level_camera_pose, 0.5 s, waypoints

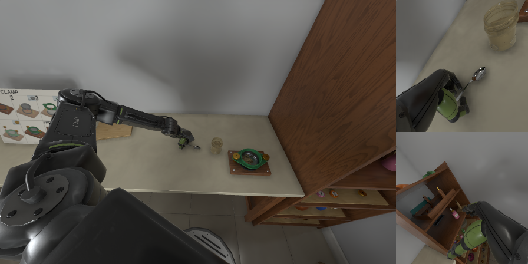R 488 190 -137, -2 37 93, 100 -6 5, 96, tips 15 -12 123, 21 106 124, 4 106 125, -13 107 122, -28 104 102. L -74 619 467, -9 99 -12, -50 -15 -85, 8, tips 17 -31 107, 18 -64 108, 6 -44 74, -10 -40 66, -21 -39 60. Base. Head 29 47. Camera 620, 0 73 68, 100 0 0
R622548216498537593600494505096t500500500i500500500m500500500r500500500l500500500 L482655367491599488450485415008t500500500i500500500m500500500r500500500l500500500 B500500500 E500500

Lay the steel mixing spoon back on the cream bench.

L478638360497600497449496414047t498526516i497475516l501500500
